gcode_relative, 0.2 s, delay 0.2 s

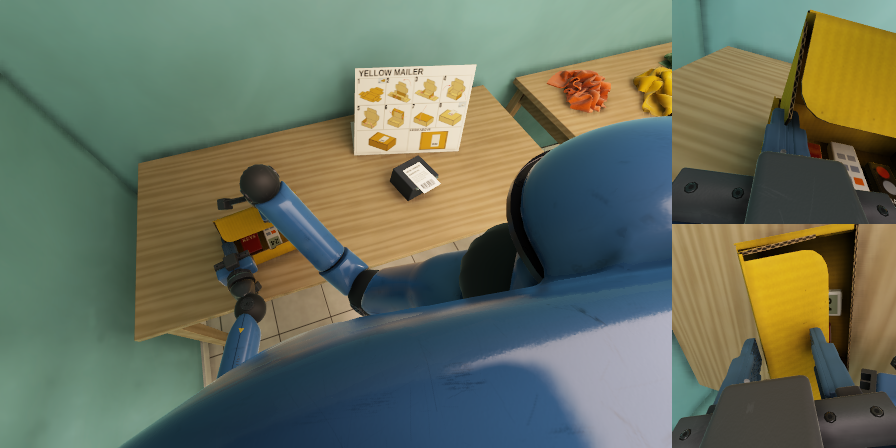R 522 -26 195, 37 2 -93, -93 -3 -37, 51. L 520 116 117, 99 5 -12, 5 -100 2, 2. Base. Camera 88 -27 831, 43 -20 -88, -42 -91 0

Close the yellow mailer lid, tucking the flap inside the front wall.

T1 G91 G1 X10.1 Y0.1 Z-2.1 A0.2 B-5.4 C0.4 S23.8
T2 G91 G1 X0.0 Y0.0 Z0.0 A0.0 B0.0 C0.0 S0.0
